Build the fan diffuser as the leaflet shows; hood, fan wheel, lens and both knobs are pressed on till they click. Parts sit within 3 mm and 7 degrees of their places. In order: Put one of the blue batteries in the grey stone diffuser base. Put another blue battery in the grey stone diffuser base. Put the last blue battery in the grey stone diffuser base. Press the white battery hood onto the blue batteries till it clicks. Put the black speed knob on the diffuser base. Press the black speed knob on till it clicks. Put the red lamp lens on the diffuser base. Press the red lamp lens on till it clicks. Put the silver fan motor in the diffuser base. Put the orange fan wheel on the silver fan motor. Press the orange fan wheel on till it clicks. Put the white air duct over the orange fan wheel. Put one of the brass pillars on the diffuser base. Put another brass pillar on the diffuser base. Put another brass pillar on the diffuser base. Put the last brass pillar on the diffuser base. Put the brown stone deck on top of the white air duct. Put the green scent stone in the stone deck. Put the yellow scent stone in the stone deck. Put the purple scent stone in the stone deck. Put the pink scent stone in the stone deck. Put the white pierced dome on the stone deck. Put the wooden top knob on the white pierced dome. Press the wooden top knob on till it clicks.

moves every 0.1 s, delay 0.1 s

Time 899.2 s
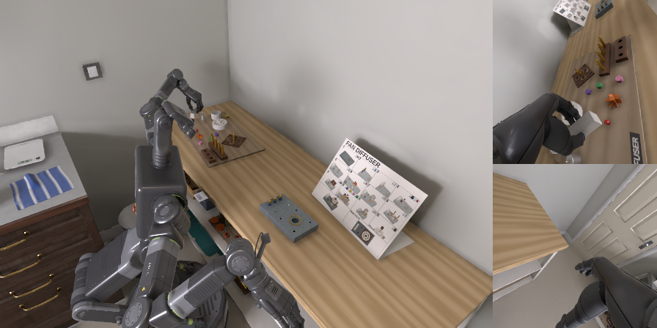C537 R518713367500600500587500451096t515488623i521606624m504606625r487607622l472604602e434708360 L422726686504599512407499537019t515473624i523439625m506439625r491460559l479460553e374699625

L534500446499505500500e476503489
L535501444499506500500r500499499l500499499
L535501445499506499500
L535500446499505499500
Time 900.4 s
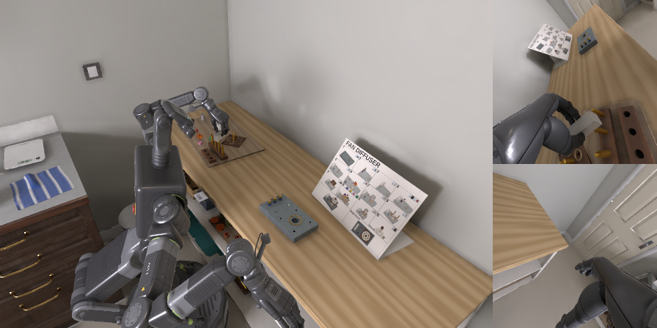C537 R518713367500600500587500451096t515488623i521606624m504606625r487607622l472604602e433708360 L464725619507599510418500558019t515473624i523439625m506439625r490458556l478458551e370699623

L534499447500505500500
L533500447499505500500
L534500446499505499500
L533499448500505499500e554499506
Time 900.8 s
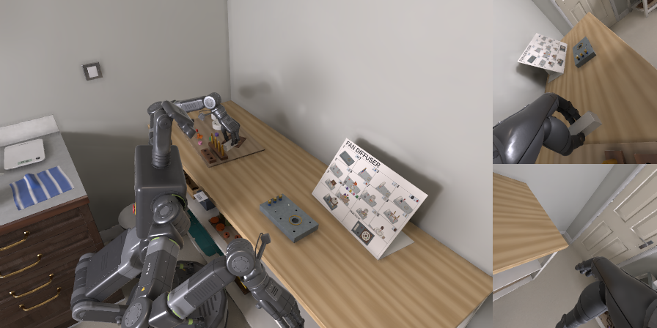C537 R518714367500600500587500451096t515488623i521606624m504606625r487607622l472604602e433708360 L478725597507599509423499564019t515473624i523439625m506439625r490458556l478458551e387700629

L533499447500506500500e559496502
L533499447500506500500
L533500448499505499500
L533500447499505499500
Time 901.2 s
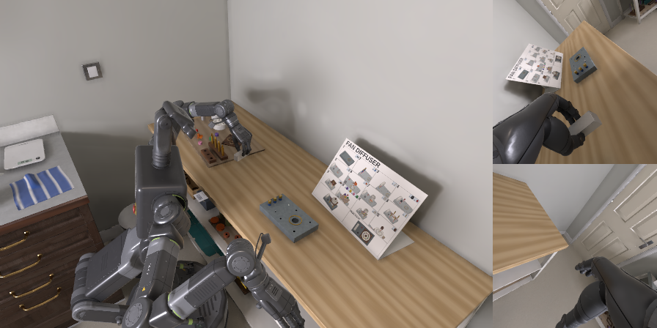C537 R518714367500600500587500451096t515488623i521606624m504606625r487607622l472604602e434708360 L492725574507599509428499570019t515473624i523439625m506439625r490458556l478458551e412699630

L533499447500505500500
L533499447500505500500e559494477
L532499447499505499500e554492473
L532499448499505499500
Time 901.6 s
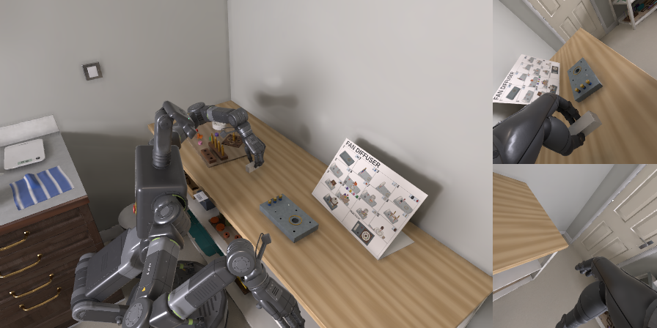C537 R519714367500600500587500451096t515488623i521606624m504606625r487607622l472604602e434708360 L507725552508599508434499575019t515473624i523439625m506439625r490458556l478458551e439697623

L532499449500505499500t501479493r500499500
L532499448500505499500
L528504453500505499500
L522512464500504499500e527503471
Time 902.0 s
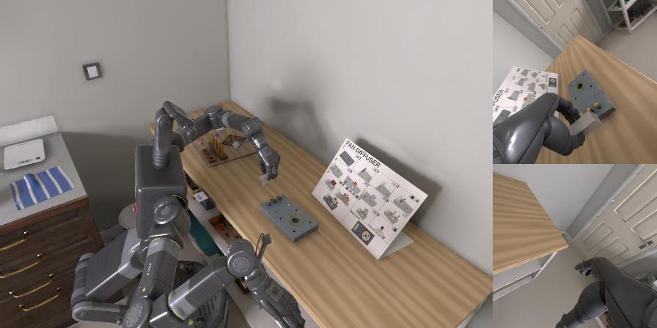C537 R519714367500600500587500451096t515488623i521606624m504606625r487607622l472604602e434708360 L521725529508599507440499580019t515473624i523439625m506439625r490457556l478458551e460695607

L513520478e515507483
L505524492499501499500e505512494
L500520500
hold
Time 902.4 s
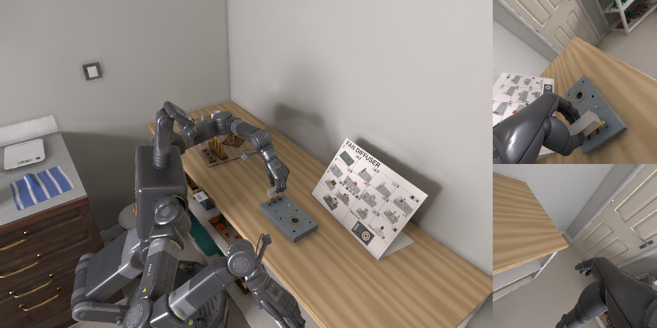C537 R519714367500600500587500451096t515488623i521606624m504606625r487607622l472604602e434708360 L528732518509599507443499582019t515472624i523439625m506439625r490457556l478458551e468698599

L498501501
L499499500
hold
hold
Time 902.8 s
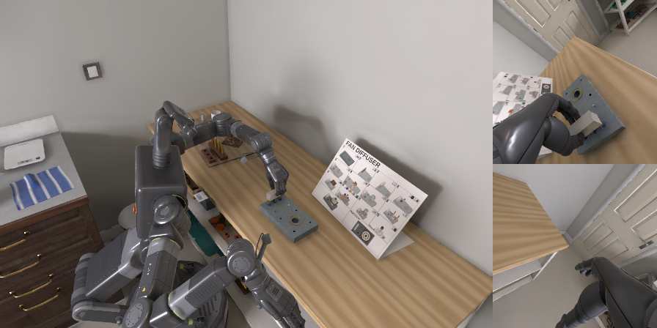C537 R519714367500600500587500451096t515488623i521606624m504606625r487607622l472604602e434708360 L528735518510599507443500582019t515472624i523439625m506439625r490457556l478458551e468700600

hold
L497499502
hold
hold
hold
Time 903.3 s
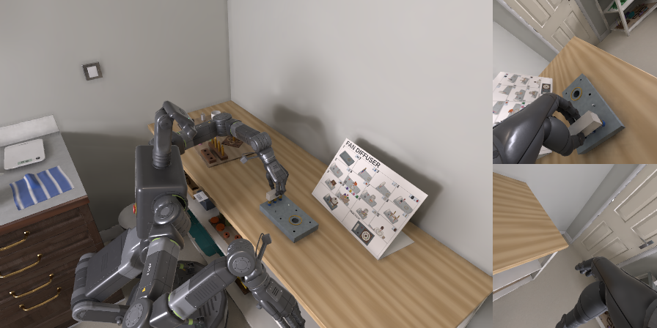C537 R519714367500600500587500451096t515488623i521606624m504606625r487607622l472604602e434708360 L527735518510599507443500582019t515472624i523439625m506439625r490457556l478458551e467700600

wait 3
L499501499500502500500
L500503498500503500500
L500507498
L499508500
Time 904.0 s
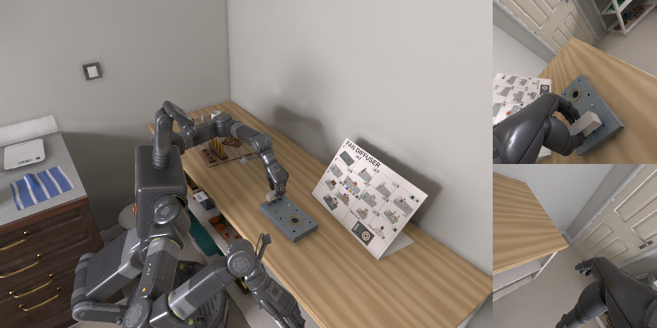C537 R519714367500600500587500451096t515488623i521606624m504606625r487607622l472604602e434708360 L528736518510599506445500583019t515472624i523439625m506439625r490457556l478458551e468701600

L499505501
L499501501
hold
hold
L499503501
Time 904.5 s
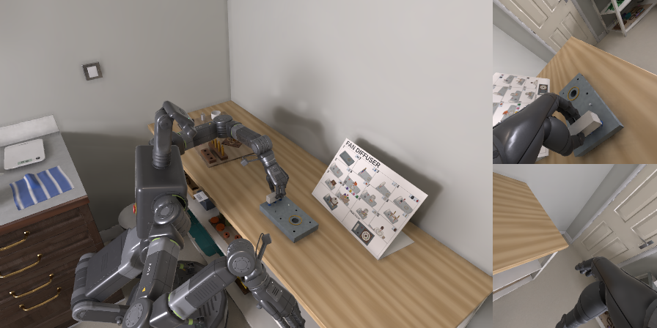C537 R519714367500600500587500451096t515488623i521606624m504606625r487607622l472604602e434708360 L528739518510599506445500584019t515472624i523439625m506439625r490457556l478458551e468702600

L499507501
L499508501
L499507501
L499505501
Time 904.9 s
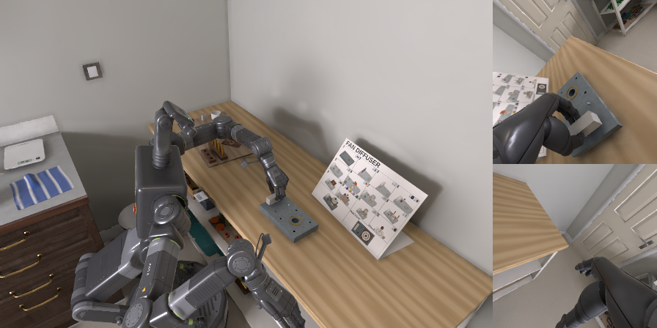C537 R519714367500600500587500451096t515488623i521606624m504606625r487607622l472604602e434708360 L528741518510599506445500584019t515472624i523439625m506439625r490457556l478458551e468704600

L499504501
hold
hold
L500501501t501476492i499512496m499512494
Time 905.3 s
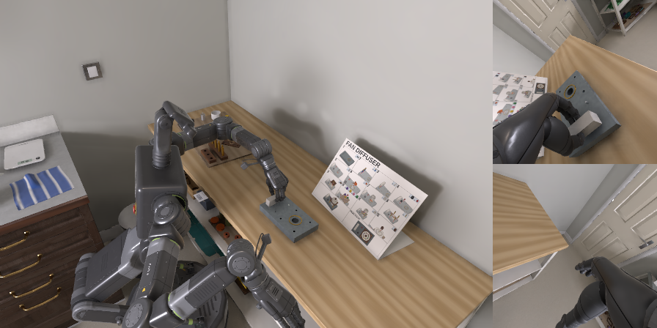C537 R519714367500600500587500451096t515488623i521606624m504606625r487607622l472604602e434708360 L528743518510599506445500584019t515472624i523439625m506439625r490457556l478458551e467705600

L500502501t502469488i498515494m499516492
L500504501
L500506501t502468487
L500508501
L500511501
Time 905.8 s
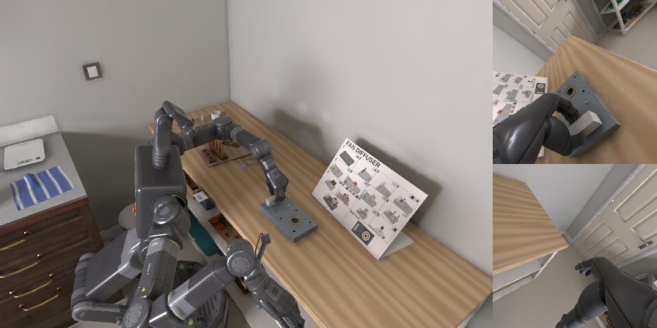C537 R518714367500600500587500451096t515488623i521606624m504606625r487607622l472604602e434708360 L528744518510599506445500584018t515472624i523439625m506440625r490457556l478458551e467705600

L500513502t503468487
L500514502
L501514502
L501515502
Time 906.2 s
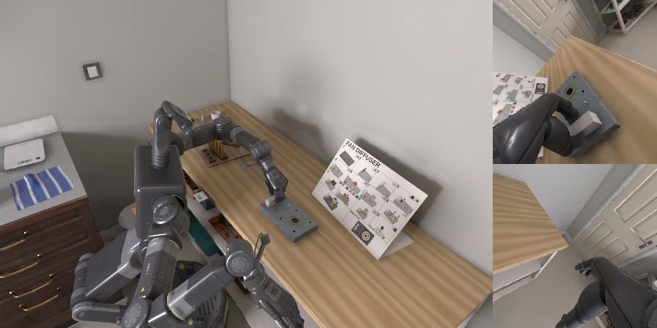C537 R518714367500600500587500451096t515488623i521606624m504606625r487607622l472604602e433708360 L527744517511599506445501583018t515473624i523440625m506440624r490457556l478458551e467706600

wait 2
L501510502
L501504502
L501500502
L500496502e500494501
